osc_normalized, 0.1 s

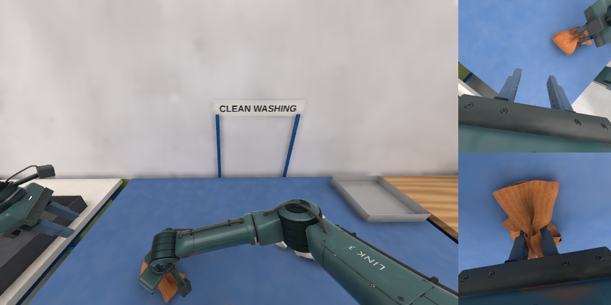R 338 213 821, 14 35 -93, -92 39 0, 20. L 374 422 1009, 21 -37 -91, -86 -51 0, 46. Base. Head 0 30. Camera 120 0 1374, 87 0 -50, 0 -100 0

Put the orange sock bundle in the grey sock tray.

[0.003, -0.006, 0.007, 0.002, -0.001, -0.006, 0.74, 0.000, 0.000, 0.000, 0.000, 0.000, 0.000, 0.17, 0.000, 0.000, 0.000, 0.000, 0.000]
